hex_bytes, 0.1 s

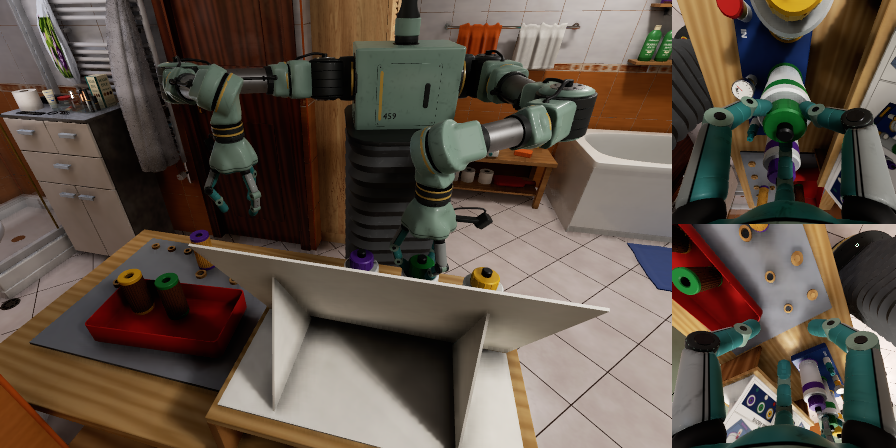R -214 378 657, 0 100 0, 96 0 27, 61, tips 0 -39 147, 34 19 146, -33 19 146. L 160 437 510, 1 100 0, 30 0 -95, 38, tips 0 27 144, 23 -10 144, -26 -12 145. Base. Camera 626, -1 55 83, 100 2 0

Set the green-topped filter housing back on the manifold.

8008008008008008009168008008008008008008008008008087FA7F67EF818AA8D6A800800800800800800800800800800800800
